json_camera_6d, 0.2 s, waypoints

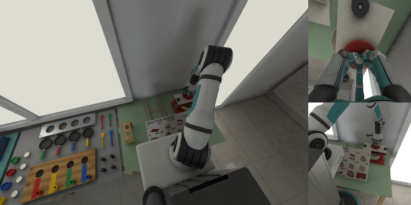R 317 -81 1035, 0 56 83, 40 -76 51, 15, tips 0 -15 145, 14 -4 145, 9 12 146, -10 13 145, -15 -6 145. Base. Camera 1794, 0 -56 -83
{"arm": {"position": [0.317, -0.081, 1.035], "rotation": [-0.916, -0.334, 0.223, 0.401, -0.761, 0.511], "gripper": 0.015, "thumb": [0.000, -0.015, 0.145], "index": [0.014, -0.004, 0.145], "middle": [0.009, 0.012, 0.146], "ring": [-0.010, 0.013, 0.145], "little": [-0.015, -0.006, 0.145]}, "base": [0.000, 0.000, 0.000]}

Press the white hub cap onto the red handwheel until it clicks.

{"arm": {"position": [0.318, -0.081, 1.037], "rotation": [-0.916, -0.335, 0.222, 0.402, -0.764, 0.505], "gripper": 0.002, "thumb": [0.000, -0.015, 0.145], "index": [0.014, -0.004, 0.145], "middle": [0.009, 0.012, 0.146], "ring": [-0.010, 0.013, 0.145], "little": [-0.015, -0.006, 0.146]}, "base": [0.000, 0.000, 0.000]}
